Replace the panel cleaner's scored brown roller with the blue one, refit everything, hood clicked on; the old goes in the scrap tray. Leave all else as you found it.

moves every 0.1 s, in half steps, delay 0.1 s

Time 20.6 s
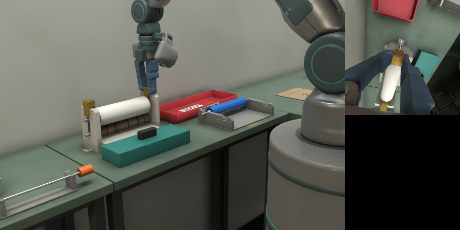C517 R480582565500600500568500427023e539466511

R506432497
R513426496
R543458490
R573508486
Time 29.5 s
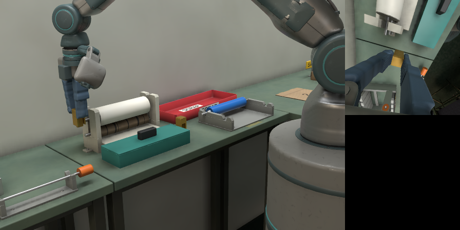C517 R435585507499600501568501427023e517473485

R492568433
R493566446
R495562460
R499548479
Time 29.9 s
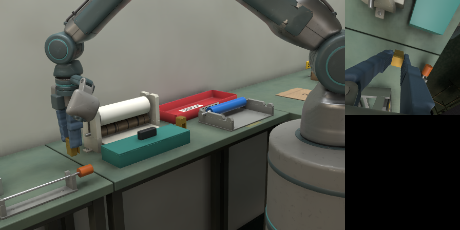C517 R433601494499600502568502426023e510479479

R502532493
R503516500
R503508500
R503502500
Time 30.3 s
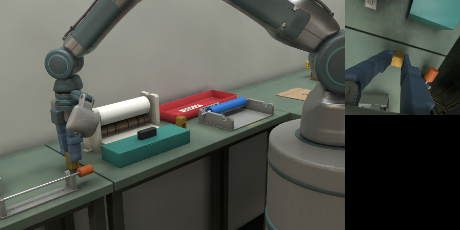C517 R432608492499600501568502427023e507483478

hold
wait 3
R503496500
hold
hold
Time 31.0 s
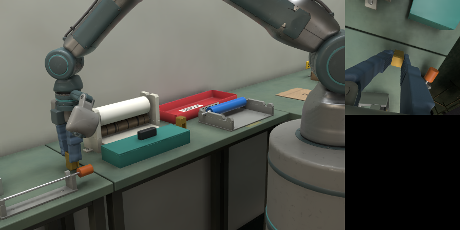C517 R432608492499600502568502427023e507483478

hold
R503498500500500500540
R503498500500500500540
R503498500500500500540
R503496500501500501529
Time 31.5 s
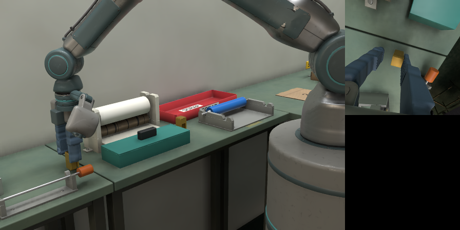C517 R432608492499600501568502427058e507483478

hold
hold
R504490499
R506470497
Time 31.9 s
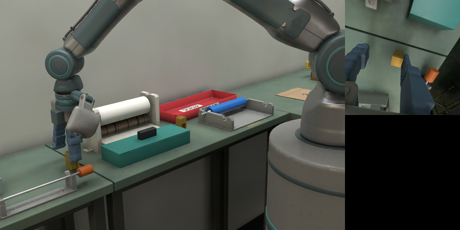C517 R432608492499600502568503427073e507483478

R511446500
R517424515
R526414536
R537420556499500499500
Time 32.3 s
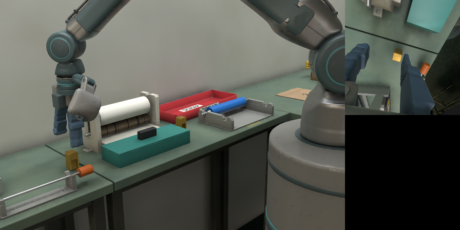C517 R434595494498600502568503427073e512477478

R546434572
R550448582499500499500
R553458585
R554468586
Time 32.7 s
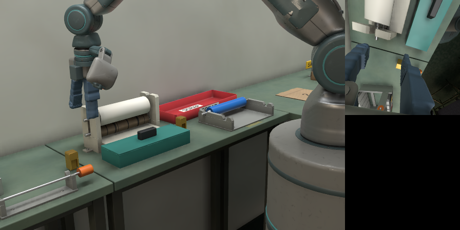C517 R444582510499600501568502427073e521468484

R557480589
R557488592500500497500
R557498592
R554510589
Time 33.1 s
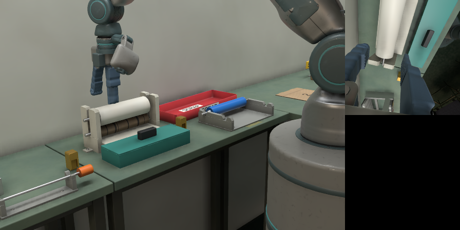C517 R456579529500600500568500427073e529464492

R548524573500500500500
R530546543
R511560517
R501562504
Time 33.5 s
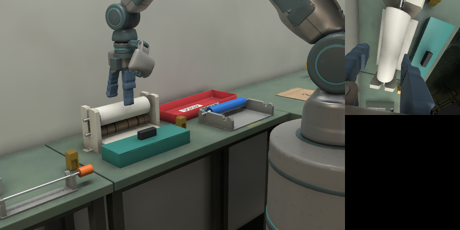C517 R463587543500600499568500427073e531466501

R500550503
R498534504
R498518504
hold
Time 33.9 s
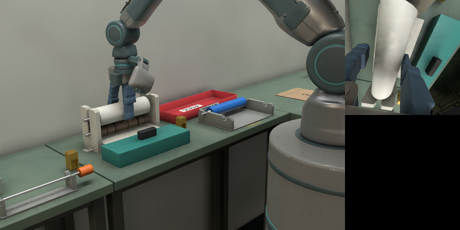C517 R463597544500600500568500427073e526472504

hold
hold
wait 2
R503498500500500500470
hold
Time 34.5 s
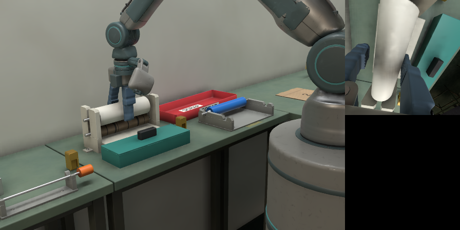C517 R462597544500600500568500427073e526472504

hold
hold
hold
hold
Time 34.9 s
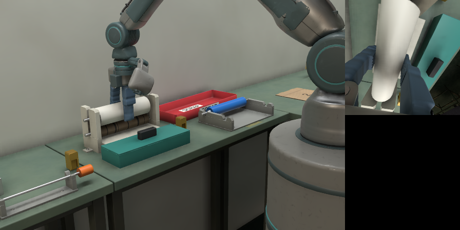C517 R463597544500600500568500427056e526473504

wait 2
R501478499
R501458499
R503442500
R506434500
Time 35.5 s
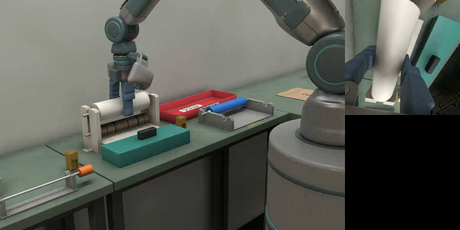C517 R462592544500600500568500427056e527471503

R515424505
R531424509
R563450520
R590480531
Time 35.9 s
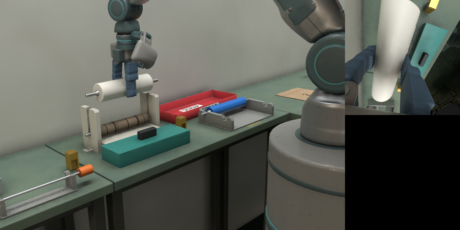C517 R467578545500600500568500427056e534464500

R602496535
R602500535
R602500535
R602500535
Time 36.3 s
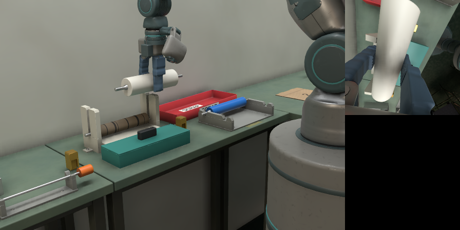C517 R488577553499600500568500427056e545457502

R602504535
R601508534
R601514534
R601518534
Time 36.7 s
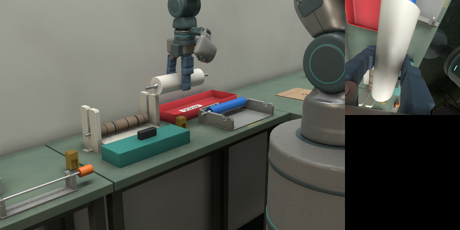C517 R510579560499600499568500427056e556453504

R598520534
R598522534
R598524534
R598524534
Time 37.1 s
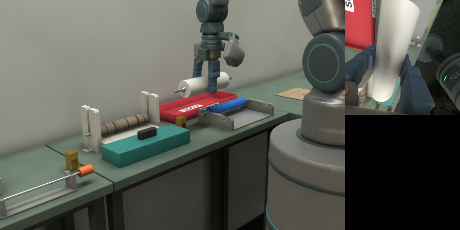C517 R531584568499600499568500427056e564453508

R597524532
R597524532
R597524532
R593522531
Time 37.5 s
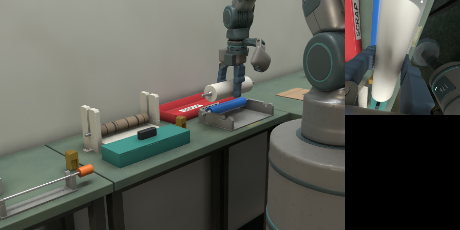C517 R549590574499600499568500427056e572454515

R576518525
R555512517
R528504509
hold
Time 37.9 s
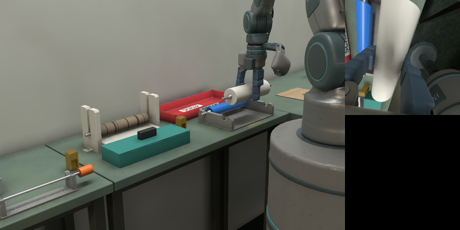C517 R567594580499600499568500427056e579456520

hold
hold
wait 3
R497498497
R496498496
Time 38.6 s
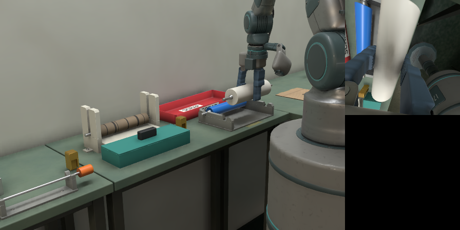C517 R567594581500600499568500427056e579457521

hold
hold
hold
R499516496
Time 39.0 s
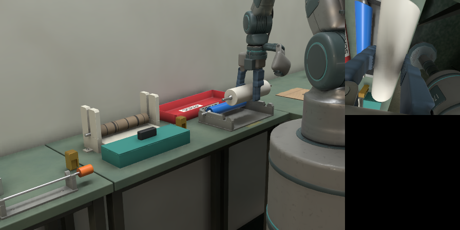C517 R567595580500600500568500427056e579457521

R496536496503500500500
R496552496
R497554497
R499546496
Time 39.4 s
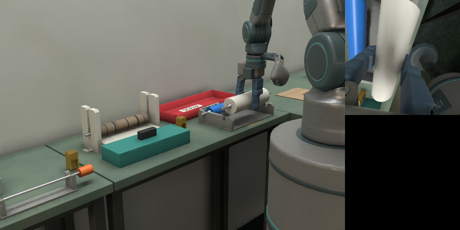C517 R566604580500600500568500427056e577460525

R499532496
R499518496
R500512497
R500508497
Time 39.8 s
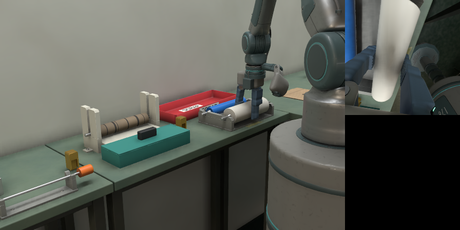C517 R566611580500600500568500427056e576465530

R500506497
R500504497
hold
hold
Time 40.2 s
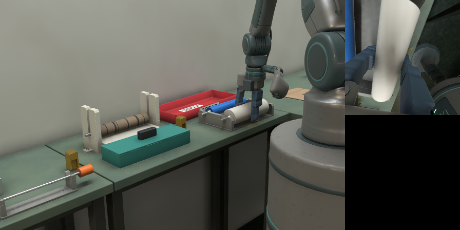C517 R566612580499600501568501427056e576466531

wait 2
R502504496499500499512
R502502496
hold
R502496496
R503476494
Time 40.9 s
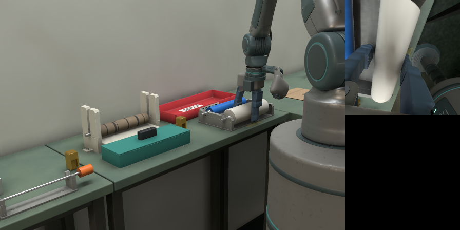C517 R566612580499600501568501427068e576466532

R503454492
R502426493
R494408494
R466416485
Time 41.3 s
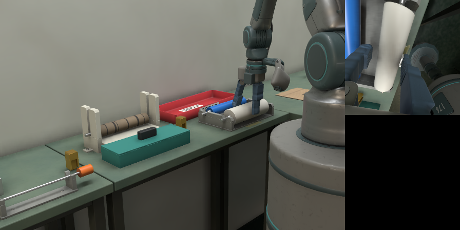C517 R566606579500600501568501427068e577460525

R434436474
R410458469
R402474466
R402480463
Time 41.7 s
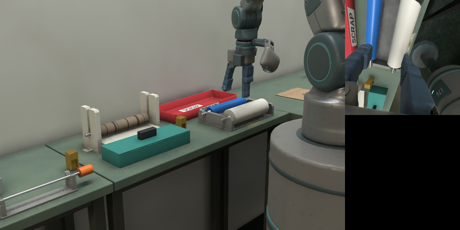C517 R557590576500600501568501427068e574454514

R402480463
R402480463
R401482462
R401482465
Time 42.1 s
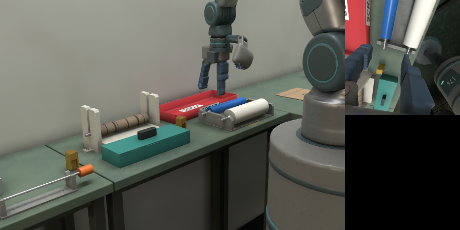C517 R533585568501600501568500427068e565453509

R401482465
R401482465
R402482463499500501500
R403484465
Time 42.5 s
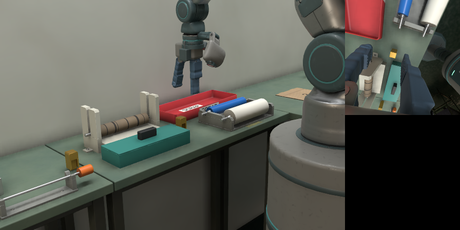C517 R511582561501600501568500427068e556454505

R402488466
R402498463
R403508465
R406522468
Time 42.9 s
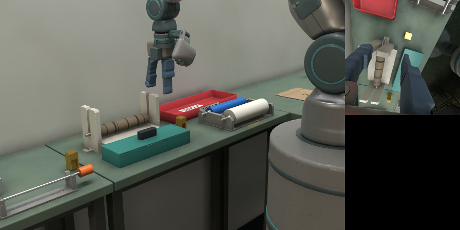C517 R490580554501600501568500427068e546457503

R410536469
R416548469
R424554472
R445558480
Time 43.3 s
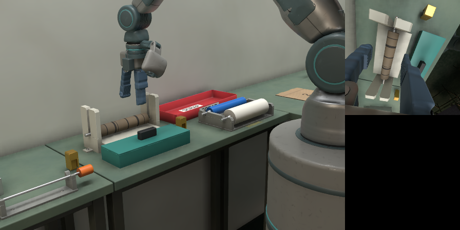C517 R470587547501600501568500427068e533466503

R468560489
R487558498
R499552501
R500536506
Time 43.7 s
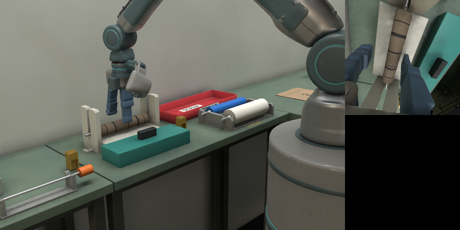C517 R461601544501600500568500427068e524475505

R500520506
R501508504
R501500501
hold
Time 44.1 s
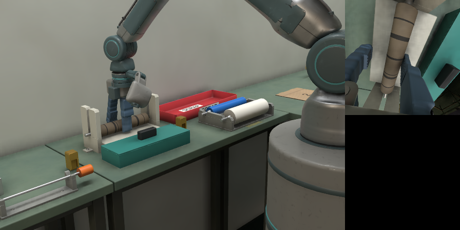C517 R460607545500600500568500427068e521479507

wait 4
R504498502
R506498503
hold
hold
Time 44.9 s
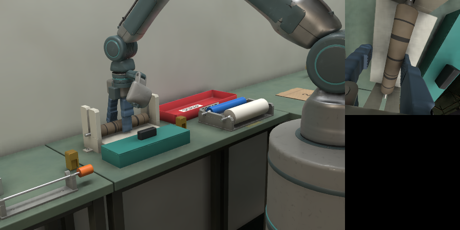C517 R461607545500600500568500427068e521479507

hold
R501496499500500500460
R501496499500500500460
R503496500500500500460
hold
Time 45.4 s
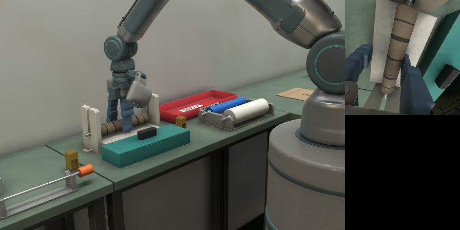C517 R461607545500600500568500427062e521479507

R503498500500500500471
hold
hold
hold
R504480499
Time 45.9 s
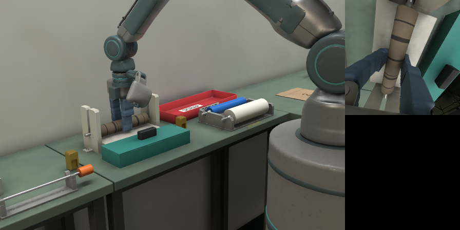C517 R461607546500600500568500427035e521479507

R504460499
R501446499
R501442499
R503442500
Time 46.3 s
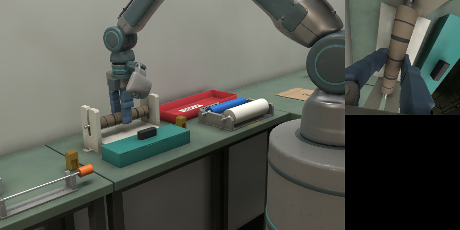C517 R461599545500600500568500427035e524475505

R504442499
R503436500
R504430502
R515422513
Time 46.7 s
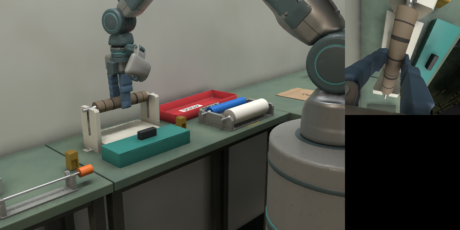C517 R461586545500600500568500427035e528470503

R528422529
R547446552
R563478572500498500500
R570498583
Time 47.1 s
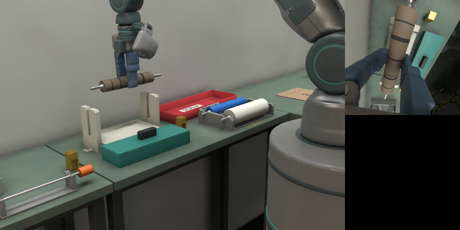C517 R468573554500600500568500427035e535464503

R570504583500498500500
R570506580
R570504580503498500500
R567504580
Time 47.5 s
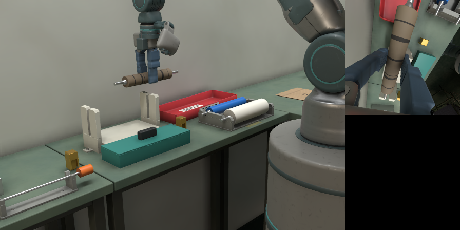C517 R482575572500600499569500428035e541465511

R567508580
R569514578501498499500
R567518577
R566526575
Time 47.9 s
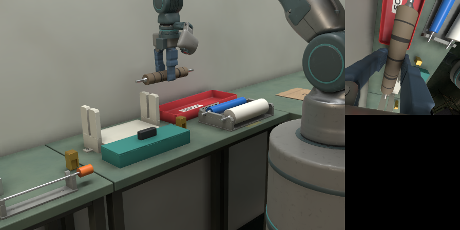C517 R497578589500600500571500429035e547467520

R563532575
R563536575500498500500
R563536572
R562536571503498500500
